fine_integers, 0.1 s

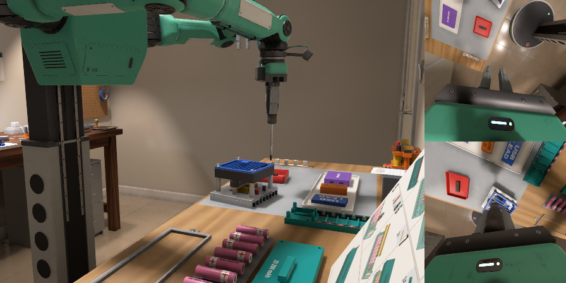R 588 108 245, -1 1 -100, 53 -85 -1, 29. L 415 341 442, 0 -1 -100, -96 -27 0, 18. Base. Camera 877 -852 309, -43 89 -15, 90 44 -1
58808,10802,24475,-30081,-8685,181,2877,41491,34088,44160,24987,-18905,67,1772,0,0,0

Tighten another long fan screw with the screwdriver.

58762,10768,23813,-30543,-6899,196,0,41487,34087,44161,24986,-18908,67,1772,3,-5,-2
